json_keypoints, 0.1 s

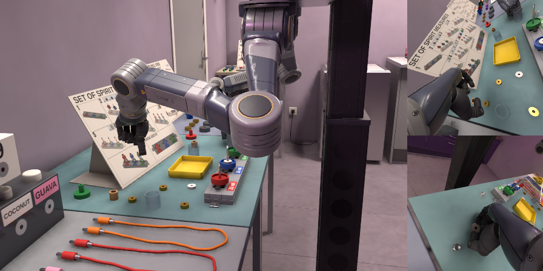R 248 -252 -4, -9 -6 -99, -51 86 -1, 9, tips 18 29 106, 18 63 107, 6 44 72, -10 40 64, -21 40 57. L 393 270 132, 0 0 -100, -50 87 0, 17, tips 17 -24 107, 17 -69 108, 6 -43 74, -10 -40 66, -22 -39 60. Base. Camera -16 1117 447, 26 -92 -28, -96 -26 -4
{"right": {"points": [259.2, -244.5, 115.5, 255.9, -264.1, -3.8, 241.0, -239.2, -3.9], "thumb": [17.5, 29.2, 106.0], "index": [18.0, 62.7, 107.3], "middle": [6.1, 43.6, 71.6], "ring": [-10.2, 40.4, 63.5], "little": [-21.3, 39.5, 57.4]}, "left": {"points": [393.0, 269.6, 252.5, 383.8, 286.0, 132.5, 402.2, 253.8, 132.4], "thumb": [17.3, -24.2, 106.8], "index": [17.0, -69.2, 108.1], "middle": [6.4, -43.4, 74.4], "ring": [-9.6, -40.5, 65.8], "little": [-21.7, -39.2, 59.8]}, "base": [0.0, 0.0, 0.000]}

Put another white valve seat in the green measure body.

{"right": {"points": [259.1, -244.6, 118.1, 253.5, -260.4, -1.1, 243.2, -243.2, -1.2], "thumb": [17.7, 34.0, 103.9], "index": [18.9, 56.5, 105.2], "middle": [6.1, 43.6, 68.6], "ring": [-10.2, 40.4, 60.6], "little": [-20.5, 40.0, 55.7]}, "left": {"points": [393.0, 269.6, 252.5, 383.8, 286.0, 132.5, 402.2, 253.9, 132.4], "thumb": [17.4, -24.3, 106.8], "index": [16.8, -69.3, 107.8], "middle": [6.4, -43.4, 74.6], "ring": [-9.7, -39.7, 66.3], "little": [-21.5, -39.3, 60.1]}, "base": [-0.2, 0.1, 0.000]}
